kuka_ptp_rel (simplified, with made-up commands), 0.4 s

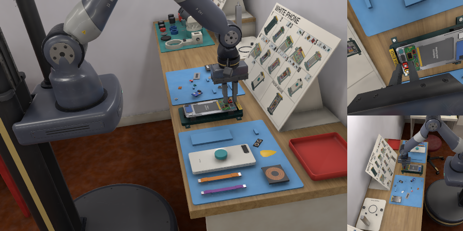R joints -1 54 86 0 40 90, 535 12 41, 1 0 -100, -100 -2 -1, 19. Torso joints 505. Base. Camera 316 -914 593, 2 85 -53, 99 -10 -12

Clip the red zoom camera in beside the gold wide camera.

PTP_REL {A1 -0.07, A2 -0.72, A3 0.13, A4 0.01, A5 0.57, A6 0.24}
GRIP(26.0)
